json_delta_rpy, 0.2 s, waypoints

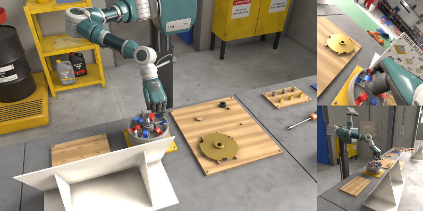R 564 -265 992, -1 -1 -100, 100 -3 -1, 4, tips 16 33 124, 16 59 125, 7 45 63, -10 42 56, -22 41 51. Base. Camera 1333 -544 1670, -74 27 -62, 36 93 -3

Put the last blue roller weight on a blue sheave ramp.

{"arm": {"position": {"x": -0.3, "y": -0.7, "z": -6.9}, "rotation": {"roll": 0.3, "pitch": -0.3, "yaw": 0.0}, "grip": 0.00, "thumb": {"thumb_x": 4.6, "thumb_y": 33.2, "thumb_z": -15.1}, "index": {"index_x": 7.0, "index_y": -32.8, "index_z": -17.9}, "middle": {"middle_x": -0.1, "middle_y": -0.5, "middle_z": 0.6}, "ring": {"ring_x": -0.1, "ring_y": -0.2, "ring_z": 0.1}, "little": {"little_x": 0.6, "little_y": -0.8, "little_z": 0.7}}}
